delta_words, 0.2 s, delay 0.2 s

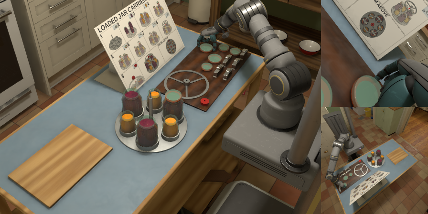R 213 992 1447, 1 100 0, -91 1 41, 41, tips 13 2 105, 13 75 105, 5 37 63. Base. Camera 1816, 0 69 73, 100 0 0

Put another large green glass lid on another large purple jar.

R right 0 close 17t500506500i501491500m500500498
